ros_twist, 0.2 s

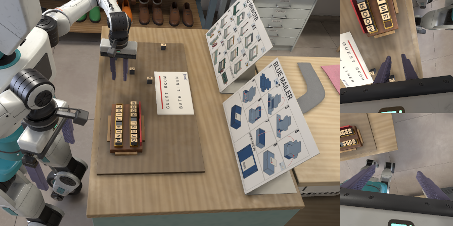R 329 -212 1177, 0 0 -100, 0 -100 0, 128. L 296 308 983, 0 0 -100, -97 -23 0, 32. Base. Camera 639 -565 1893, -9 64 -76, 96 25 10

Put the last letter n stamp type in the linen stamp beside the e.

right_twist: {linear: {x: 0.000, y: 0.000, z: 0.000}, angular: {x: 0.00, y: 0.00, z: 0.00}}
right_gripper: {position: 0.128}
left_twist: {linear: {x: -0.099, y: 0.236, z: -0.012}, angular: {x: -0.01, y: 0.00, z: -0.27}}
left_gripper: {position: 0.032}
cmd_vel: {linear: {x: 0.000, y: 0.000}, angular: {z: 0.00}}
